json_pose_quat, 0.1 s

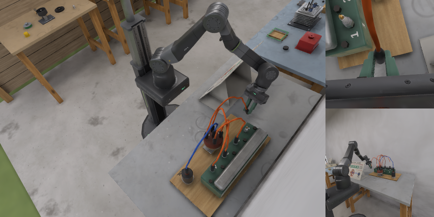R 613 104 991, 2 -51 -86, -99 12 -10, 18. Base. Camera 873 -585 1976, -50 32 -80, 68 72 -14
{"arm": {"position": [0.613, 0.104, 0.991], "rotation": [0.164, 0.628, -0.731, 0.209], "gripper": 0.018}, "base": [0.000, 0.000, 0.000]}

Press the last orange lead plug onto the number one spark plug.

{"arm": {"position": [0.627, 0.082, 1.009], "rotation": [0.176, 0.675, -0.673, 0.246], "gripper": 0.000}}
